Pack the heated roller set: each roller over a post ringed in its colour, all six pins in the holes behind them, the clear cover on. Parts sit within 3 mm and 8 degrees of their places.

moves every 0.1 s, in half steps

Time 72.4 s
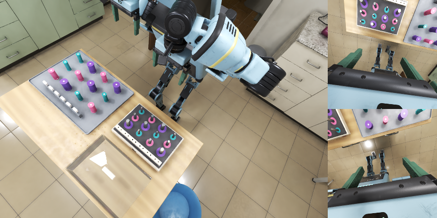C562 R478630416500600500423500563110e432604470 L523623350500600500423500563110e592597332

hold
R501494501e496504490 L501494501e489514488
R501478501e491506476 L501476504e470528473
R501460501499500501500e490498468 L501460501499500501500e469514477
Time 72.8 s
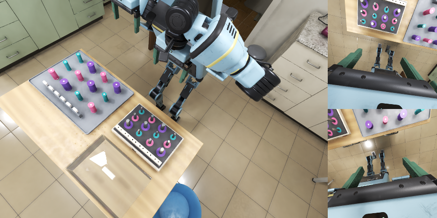C562 R478626416500600500423500563110e431605468 L523620351499600500423500563110e589600330

R501448501e496486471 L500448500e485480495
R501446501e501476480 L501446501e495460507
R501454501e505468493 L501452501e500458508
R499466499e504466504 L499468499e503464506
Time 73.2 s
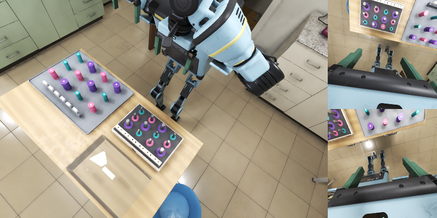C562 R478615416500600499423500563110e431599464 L524609351499600499423500563110e587593330

R496484496501500499500e501472507 L496486496501500499500e506472503
R496500496 L496502496
hold
R500502500
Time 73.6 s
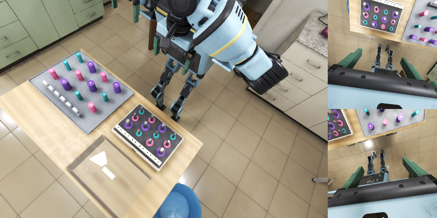C562 R477615416500600500423500563110e431597465 L523609350500600500422500563110e588590330

L501494501500500500500
L501496501
B500501502
B502504510
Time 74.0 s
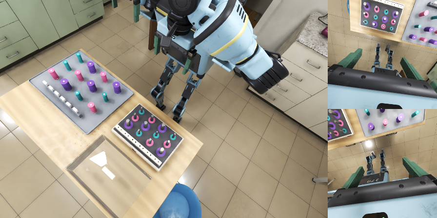C562 R478614415500600500422500563110e431596464 L523608350500600500422500563110e588590330

B504509523
B506514536
B507518547
B509522557
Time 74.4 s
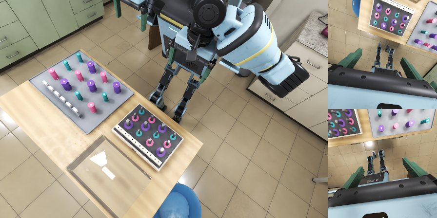C562 R486614399500600500415500553110e433596446 L539608340500600500415500553110e603590328

B510525564
B510528570
B510529574
B511530577
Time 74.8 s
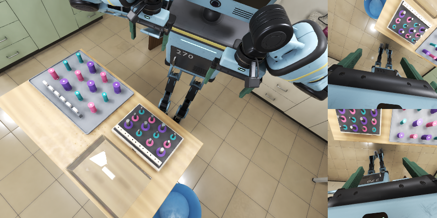C562 R503614376500600500407500537110e444596409 L566608328500600500407500537110e634590329

B511530576
B510528572
B510526567
B509523561
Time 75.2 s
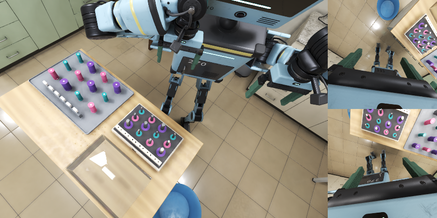C562 R531614352500600500401500513110e463596373 L604608320500600500401500513110e666590336

B508520552
B506516541
B505511529
B503506517
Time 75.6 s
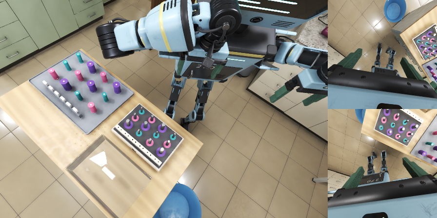C562 R545614344500600500400500503110e478596354 L621608320500600500400500502110e684590344

hold
hold
hold
hold
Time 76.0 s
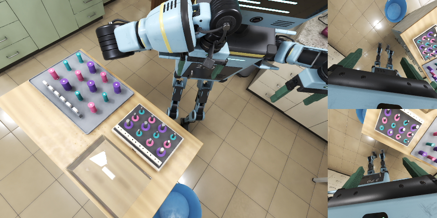C562 R545614343500600500400500502110e479596353 L622608320500600500400500501110e685590345

hold
hold
hold
hold
R480518496e475502520
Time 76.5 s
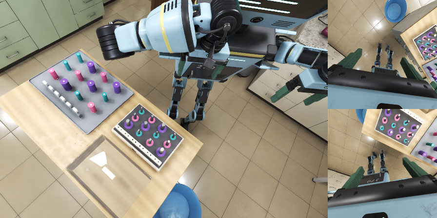C562 R546614343500600500400500502110e479596353 L622608320500600500400500501110e685590345

R459538494e451506542
R438554491e435512559
R425564489500502500500e432526562
R420568489500508500500
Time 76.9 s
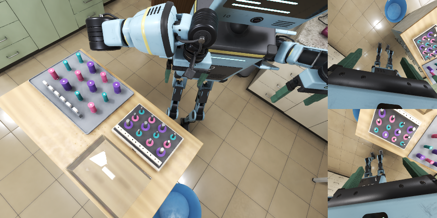C562 R534625341500600500400500502110e466599364 L622608320500600500400500501110e685590345

R420572489500516500492
R420574489500522500500
R418572490499524501491
R418570496499522501500
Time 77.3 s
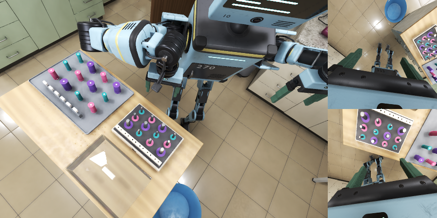C562 R516641339500600500401500517093e454613376 L622608320500600500400500501110e685590345

R418568505500522500490
R416566514500524500500
R415562523499524501491
R416556536499522501500
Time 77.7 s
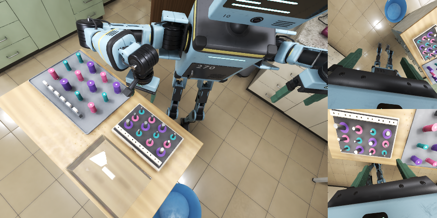C562 R498656342500600500406500534074e446625394 L622608320500600500400500501110e685590345

R418550547500522500491
R423542561501522501500
R429534573501524501500e500542616
R437526582500524500500
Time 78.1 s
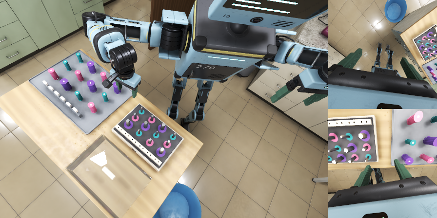C562 R481666355500600500413500549065e444633418 L622608320500600500400500501110e685590345

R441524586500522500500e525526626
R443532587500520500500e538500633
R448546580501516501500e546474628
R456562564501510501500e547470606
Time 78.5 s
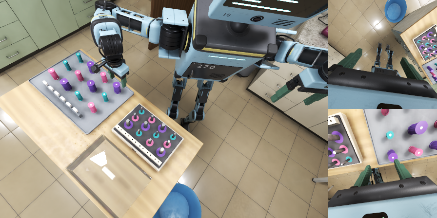C562 R469673373501600500421501562065e452634447 L622608320500600500400500501110e685589345

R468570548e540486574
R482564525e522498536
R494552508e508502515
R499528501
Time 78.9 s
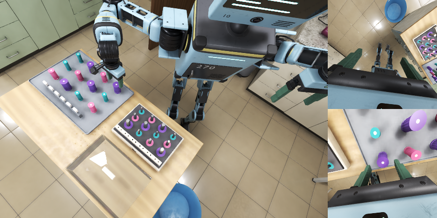C562 R464687380500600500422500563065e458633457 L622608320500600500400500501110e685590345

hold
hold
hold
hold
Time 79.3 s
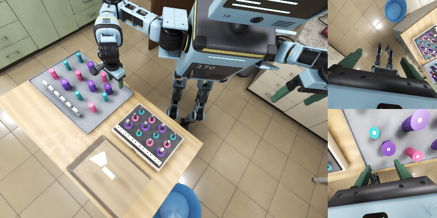C562 R465688380500600500422500563065e458633457 L622608320500600500400500501110e685590345

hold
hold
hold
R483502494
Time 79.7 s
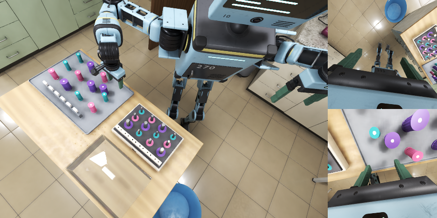C562 R465688380500600500422500563065e458633457 L622608320500600500400500501110e685590345

R465502488
R451502485
R446500485e491504484
R453500486
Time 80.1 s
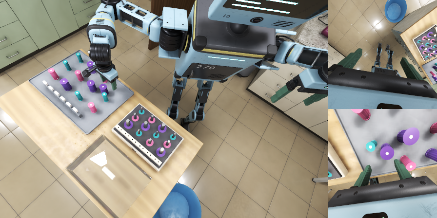C562 R457688378500600500422500563065e456633454 L622608320500600500400500501110e685590345

R464502490
R479502495
hold
hold
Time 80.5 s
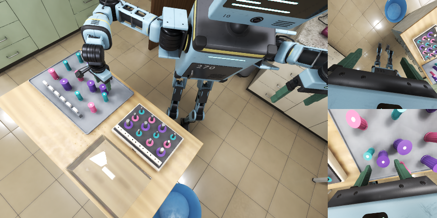C562 R450688376500600500422500563065e455633452 L622608320500600500400500501110e685590345

hold
R493520498499500501495
R485540495499500501485
R489546497e497508494
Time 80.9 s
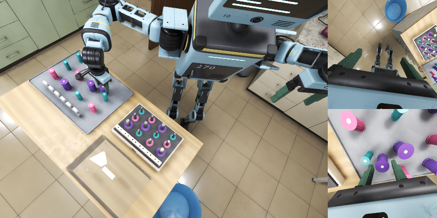C562 R448694375500600500422500563050e455632452 L622608320500600500400500501110e685590345

R496540498
R500522497500500500500
R500506500
hold
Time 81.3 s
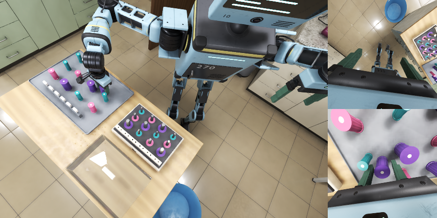C562 R448698375500600500422500563050e454633451 L622608320500600500400500501110e685590345

R501500501500500500476
hold
hold
hold
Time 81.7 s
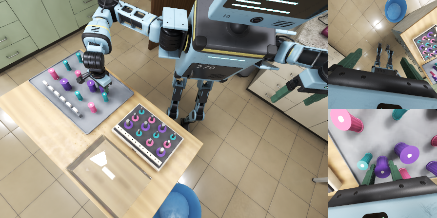C562 R448698375500600500422500563037e455633451 L622608320500600500400500501110e685590345

R500496500
R500474500
R500446500
R500420500e501498504
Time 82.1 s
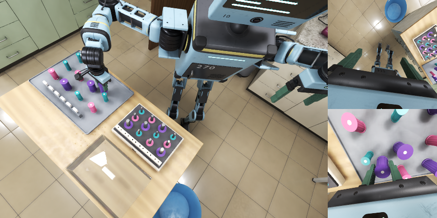C562 R448690375500600500422500563037e455633452 L622608320500600500400500501110e685590345

R503406497e497500497
R512402486
R527410473e482472465
R548436451
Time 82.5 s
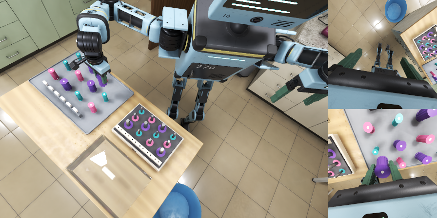C562 R452670371499600500422500563037e453630448 L622608320500600500400500501110e685590345

R564462434
R572484424
R575496421
R575500421
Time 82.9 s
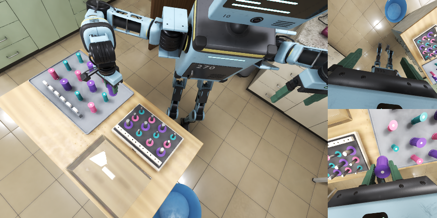C562 R467666355499600500422499563037e446628429 L622608320500600500400500501110e685590345

R576500423
R576500423
R575500421
R575500421
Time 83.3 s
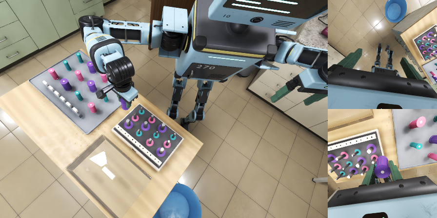C562 R482667340499600500422499563037e444630404 L622608320500600500400500501110e685590345

R576500423e518504386
R576500423e526496392
R575498421e536500391
R576500423e543504396
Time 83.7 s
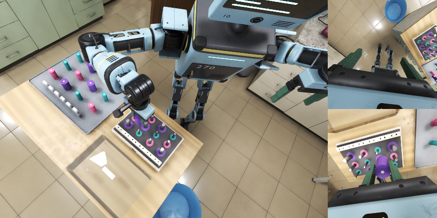C562 R500666321499600500422499563037e450630379 L622608320500600500400500501110e685590345

R576502423e550502400
R573500423499500499500
R573502426
R570506428
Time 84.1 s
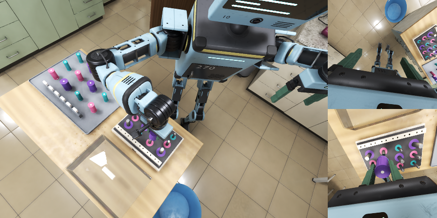C562 R514667306500600501422499563037e462630359 L622608320500600500400500501110e685590345

R564514434
R548524451
R528528472
R510520488
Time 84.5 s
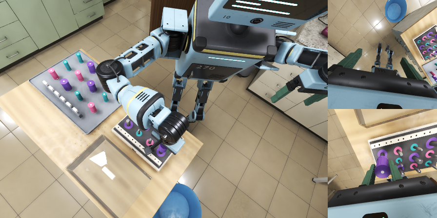C562 R525672295500600500422499563037e472632348 L622608320500600500400500501110e685590345

hold
hold
hold
R499512501
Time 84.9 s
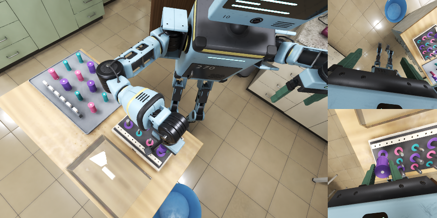C562 R525672295500600500422500563037e472633348 L622608320500600500400500501110e685590345

R497526503
R497538503
R500544500
R500548500e498514504
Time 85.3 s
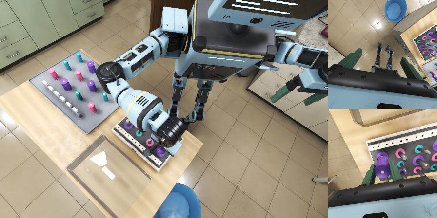C562 R525681295500600500422500563037e471636349 L622608320500600500400500501110e685590345

R500546500
R500536500
R500530500
R500514500
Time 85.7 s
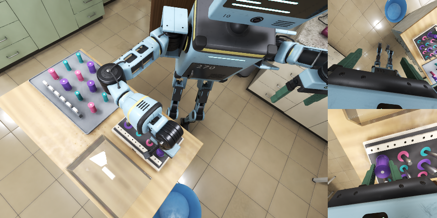C562 R524688295500600500422500563037e471639350 L622608320500600500400500501110e685590345

hold
hold
R500500500500500500510
R500500500500500500509
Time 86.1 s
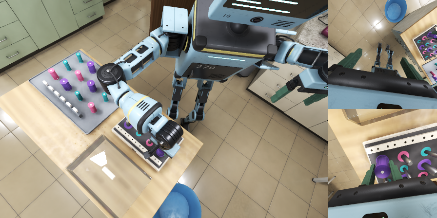C562 R524688295500600500422500563038e471639350 L622608320500600500400500501110e685590345

hold
hold
R500496500
R500474500
R499448501
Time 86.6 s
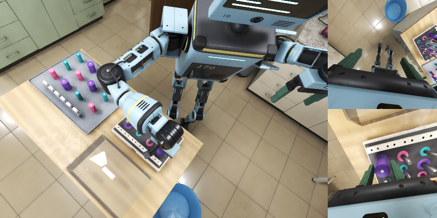C562 R524686295500600500422500563046e471638350 L622608320500600500400500501110e685590345

R488430508
R472424517
R443444533
R421472547e443484562
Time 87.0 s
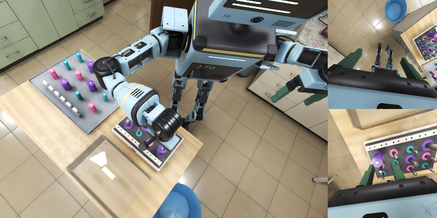C562 R518672299500600499422500563046e467633354 L622608320500600500400500501110e685590345

R411490554e438490575
R410496555500500500504e441496584
R410500555
R410500555
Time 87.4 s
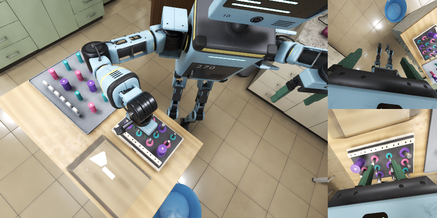C562 R499670311500600499422501563050e454632372 L622608320500600500400500501110e685589345

R411502554
R411500554501500501504
R408500554
R410500555
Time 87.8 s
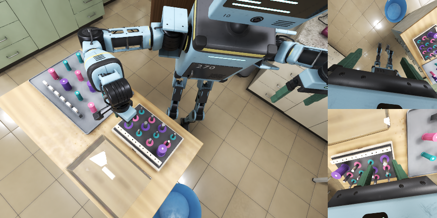C562 R479671323500600500422500563054e446631391 L622608320500600500400500501110e685590345

R410500555
R410500555
R410502552
R410506552500500500503
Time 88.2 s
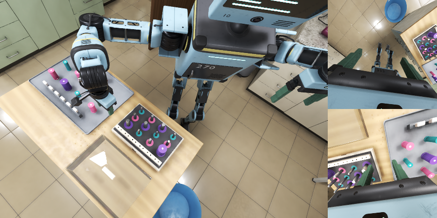C562 R460671335500600500422500563054e444629409 L622608320500600500400500501110e685590345

R413516552e501500569
R417528551
R432548541
R449564530
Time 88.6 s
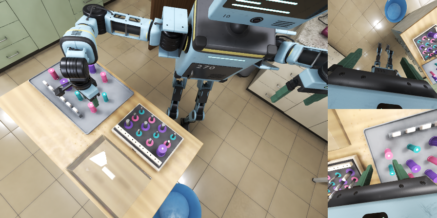C562 R444675345500600499422501563057e445629422 L622608320500600500400500501110e685590345

R472562517501500501500
R490550507
R499528501
hold
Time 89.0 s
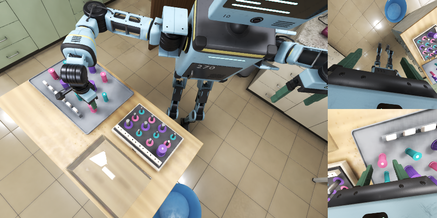C562 R438688348500600500422500563057e445628424 L622608320500600500400500501110e685590345

hold
R500522500500500500495
R499544499500500500485
R499550499
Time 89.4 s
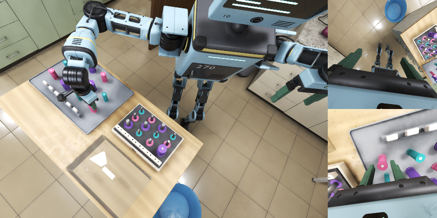C562 R438691348500600500422500563045e445628424 L622608320500600500400500501110e685590345

R500540500
R501524501
hold
hold
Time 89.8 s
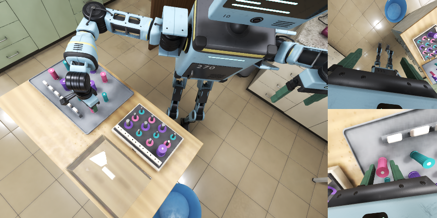C562 R438698348500600500422500563042e445628423 L622608320500600500400500501110e685590345

R500500500500500500476
hold
hold
hold
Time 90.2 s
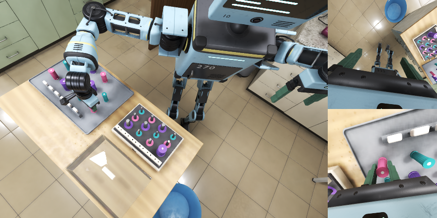C562 R438698348500600500422500563030e445628423 L622608320500600500400500501110e685590345

R500496500
R500474500
R500448500e501502507
R500424500e501504507
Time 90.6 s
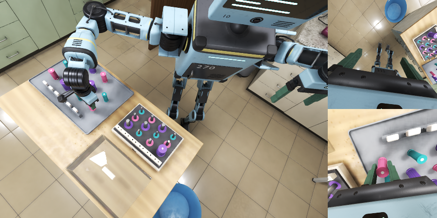C562 R438690348500600500422500563029e445628424 L622608320500600500400500501110e685590345

R501408499e500502500
R512402492e498502489
R526408484
R551432470
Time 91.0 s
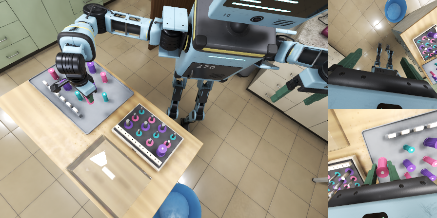C562 R442670346500600500422500563029e445629422 L622608320500600500400500501110e685589345

R576460458
R589480449
R592494446
R590500448
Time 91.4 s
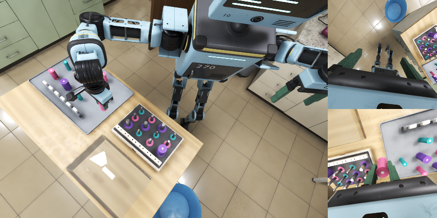C562 R461667335499600500422499563029e444629409 L622608320500600500400500501110e685589345

R592500449
R592500449499500499500
R593500448
R590500448
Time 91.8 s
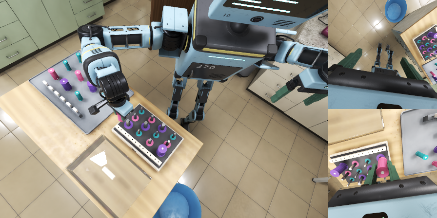C562 R479667325500600500422500563029e446630391 L622608320500600500400500501110e685589345

R590500448
R590500448e532500414
R592502449
R586506452
